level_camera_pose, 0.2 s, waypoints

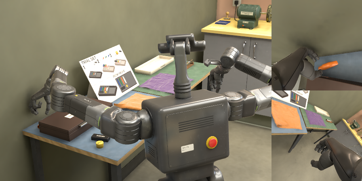R 384 706 1753, 0 100 0, -21 0 98, 36, tips 15 21 125, 21 72 125, 4 73 125, -12 73 122, -27 75 109. L -486 788 1690, -1 99 -13, 100 0 -4, 35, tips 15 -22 124, 23 -72 125, 6 -72 125, -10 -40 66, -21 -39 60. Base. Camera 862, -1 37 93, 100 2 0
R596676688500600500479500598036t500500500i500500500m500500500r500500500l500500500 L378697673499599487600500496035t500500500i500500500m500500500r500500500l500500500 B500500500

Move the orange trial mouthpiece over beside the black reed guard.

R596677688i500499500 L378700673500599486600500501037
